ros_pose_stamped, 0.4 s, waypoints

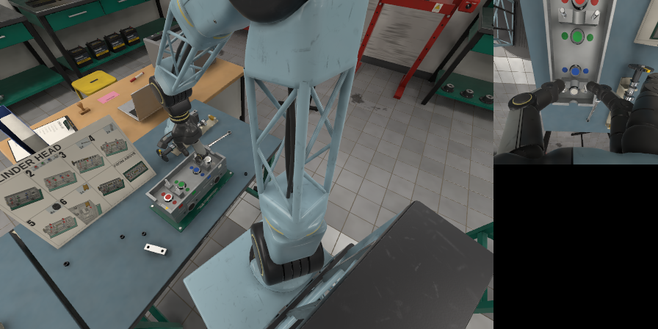R 513 16 188, 0 1 -100, 95 31 0, 39, tips 0 -32 176, 30 123 159, 0 30 178, -30 124 157. Base. Camera -1 158 780, 48 -37 -79, -61 -79 0
pose: {position: {x: 0.5131, y: 0.0155, z: 0.1883}, orientation: {x: -0.589, y: -0.808, z: -0.005, w: 0.003}}
gripper: {position: 0.0393}
thumb: {thumb_x: 0.0000, thumb_y: -0.0322, thumb_z: 0.1762}
index: {index_x: 0.0303, index_y: 0.1230, index_z: 0.1585}
middle: {middle_x: 0.0000, middle_y: 0.0304, middle_z: 0.1783}
ring: {ring_x: -0.0303, ring_y: 0.1244, ring_z: 0.1572}
base: {forward: 0.0000, left: 0.0000, turn_left: 0.000}

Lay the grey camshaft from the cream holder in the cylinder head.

pose: {position: {x: 0.5134, y: 0.0158, z: 0.1925}, orientation: {x: -0.589, y: -0.808, z: -0.004, w: 0.006}}
gripper: {position: 0.0390}
thumb: {thumb_x: 0.0000, thumb_y: -0.0320, thumb_z: 0.1762}
index: {index_x: 0.0303, index_y: 0.1254, index_z: 0.1562}
middle: {middle_x: 0.0000, middle_y: 0.0307, middle_z: 0.1785}
ring: {ring_x: -0.0303, ring_y: 0.1247, ring_z: 0.1573}
